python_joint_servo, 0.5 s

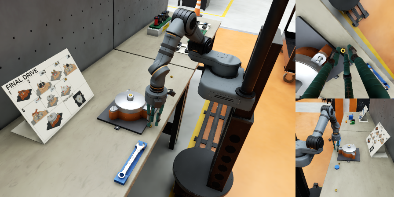R joints 7 -81 45 104 -10 36 -23, 319 345 33, 0 0 -100, -100 2 0, 29. Torso joints 775. Base. Camera 63 1203 818, 26 -77 -58, -92 -37 8
arm.servo_j([0.124, -1.421, 0.787, 1.811, -0.168, 0.632, -0.407])
arm.gripper.move(0.029)
torso.move(0.775)
base.move(0.000, 0.000, 0.000)

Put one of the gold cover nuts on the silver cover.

arm.servo_j([0.131, -1.424, 0.802, 1.811, -0.152, 0.605, -0.429])
